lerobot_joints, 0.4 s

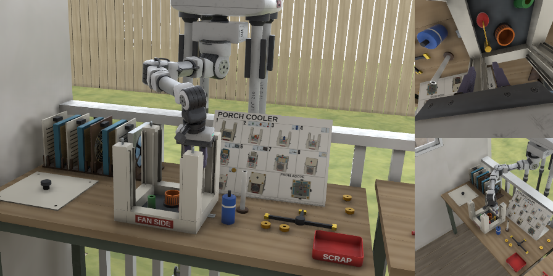R joints 26 91 -94 71 -78 96 45, 805 101 158, -24 1 -97, 0 -100 -1, 39. Torso joints 667. Base. Camera 2147 493 658, -93 -25 -29, -27 96 3
{"j1.pos": 26.4, "j2.pos": 91.2, "j3.pos": -93.6, "j4.pos": 71.4, "j5.pos": -77.8, "j6.pos": 96.4, "j7.pos": 45.1, "grip.pos": 35, "t1.pos": 666.8, "forward.pos": 0.0, "left.pos": 0.0, "turn_left.pos": 0.0}

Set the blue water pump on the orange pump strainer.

{"j1.pos": 13.6, "j2.pos": 93.6, "j3.pos": -93.5, "j4.pos": 61.5, "j5.pos": -82.5, "j6.pos": 90.8, "j7.pos": 47.6, "grip.pos": 53, "t1.pos": 666.7, "forward.pos": 0.1, "left.pos": 0.0, "turn_left.pos": 0.0}
